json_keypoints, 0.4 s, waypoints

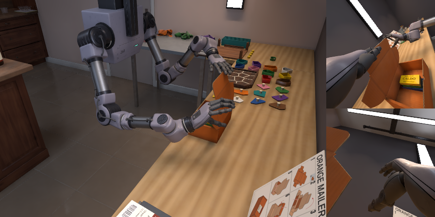R 686 -212 1053, 88 46 -14, 13 7 99, 89, tips 15 -5 124, 25 98 125, 5 99 126, -15 98 122, -39 97 106. L 537 112 1042, 29 -34 -90, -56 70 -45, 32, tips 56 -104 75, 31 -146 92, 5 -155 98, -20 -144 98, -44 -122 85. Base. Camera 851 -1022 1551, -42 75 -51, 88 48 0
{"right": {"points": [580.7, -267.0, 1069.7, 678.9, -215.2, 998.8, 692.5, -207.9, 1106.3], "thumb": [14.7, -5.2, 124.3], "index": [25.2, 98.1, 125.5], "middle": [5.0, 98.7, 125.5], "ring": [-15.4, 98.2, 122.0], "little": [-38.5, 96.7, 106.0]}, "left": {"points": [502.3, 152.7, 1149.2, 522.2, 130.1, 1030.1, 551.6, 93.9, 1053.4], "thumb": [55.8, -103.8, 74.7], "index": [30.7, -146.5, 92.4], "middle": [5.0, -155.3, 97.8], "ring": [-20.1, -144.4, 97.8], "little": [-44.2, -121.5, 85.3]}, "base": [0.0, 0.0, 0.000]}

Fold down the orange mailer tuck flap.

{"right": {"points": [579.9, -267.1, 1069.6, 678.1, -215.4, 998.5, 691.8, -208.0, 1106.4], "thumb": [14.8, -5.9, 124.2], "index": [25.3, 98.7, 125.4], "middle": [5.0, 98.8, 125.6], "ring": [-15.4, 97.5, 122.0], "little": [-38.5, 96.4, 106.4]}, "left": {"points": [492.5, 151.8, 1112.0, 513.9, 126.2, 995.1, 535.5, 99.4, 1011.1], "thumb": [54.9, -103.9, 74.6], "index": [30.6, -142.9, 96.8], "middle": [5.0, -151.7, 101.1], "ring": [-20.2, -144.0, 98.0], "little": [-43.8, -121.6, 85.3]}, "base": [0.0, -0.4, 0.000]}
